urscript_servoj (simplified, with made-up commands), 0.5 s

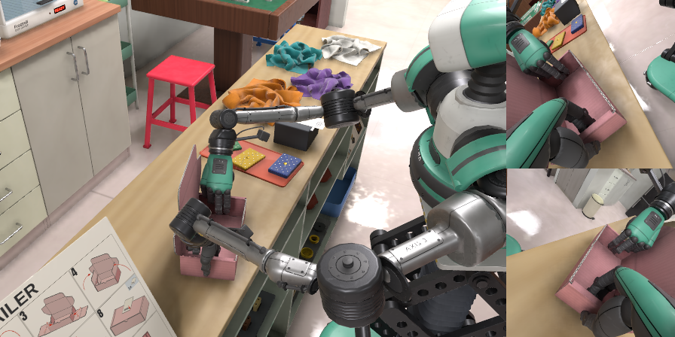R joints 55 25 -46 73 78 -81 -63, 537 -83 28, 1 -4 -100, -4 100 -4, 5, tips 15 36 123, 23 57 124, 6 56 124, -10 44 56, -22 42 51. L joints 80 36 -86 72 105 -66 -65, 542 126 28, 1 15 -99, 6 99 15, 4, tips 16 -39 123, 24 -58 124, 6 -57 123, -10 -43 56, -22 -42 51. Torso joints 250. Base. Camera 410 885 873, 5 -80 -59, -99 -10 5
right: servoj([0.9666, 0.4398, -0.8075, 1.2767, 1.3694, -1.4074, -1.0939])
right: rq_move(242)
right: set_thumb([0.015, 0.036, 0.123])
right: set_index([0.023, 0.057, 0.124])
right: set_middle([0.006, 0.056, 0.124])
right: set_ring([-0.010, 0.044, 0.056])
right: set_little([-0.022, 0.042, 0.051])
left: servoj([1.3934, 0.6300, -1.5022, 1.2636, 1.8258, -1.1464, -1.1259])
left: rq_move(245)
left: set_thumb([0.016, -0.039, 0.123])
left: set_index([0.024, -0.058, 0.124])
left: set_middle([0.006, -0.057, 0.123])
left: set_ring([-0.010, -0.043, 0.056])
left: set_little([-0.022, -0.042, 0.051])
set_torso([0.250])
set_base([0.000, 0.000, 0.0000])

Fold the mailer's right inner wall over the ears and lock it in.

right: servoj([1.0017, 0.4129, -0.8578, 1.2624, 1.3035, -1.4297, -1.0378])
right: rq_move(255)
right: set_thumb([0.018, 0.068, 0.108])
right: set_index([0.021, 0.046, 0.120])
right: set_middle([0.005, 0.044, 0.117])
right: set_ring([-0.010, 0.043, 0.056])
right: set_little([-0.021, 0.041, 0.051])
left: servoj([1.3910, 0.6278, -1.5024, 1.2585, 1.8262, -1.1474, -1.1310])
left: rq_move(233)
left: set_thumb([0.016, -0.036, 0.123])
left: set_index([0.024, -0.060, 0.125])
left: set_middle([0.006, -0.059, 0.123])
left: set_ring([-0.010, -0.043, 0.055])
left: set_little([-0.021, -0.042, 0.051])
set_base([0.000, 0.000, -0.0007])
